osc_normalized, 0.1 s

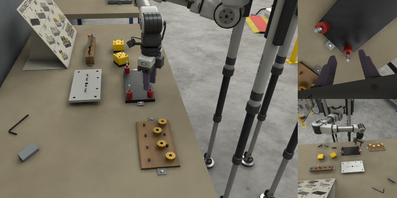R 581 220 71, 1 0 -100, -50 -87 -1, 46. Base. Camera 688 1062 608, -10 -81 -58, -99 11 2

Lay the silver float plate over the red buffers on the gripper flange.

[0.098, -0.036, 0.038, -0.003, 0.005, 0.059, -0.12, 0.000, 0.000, 0.000]
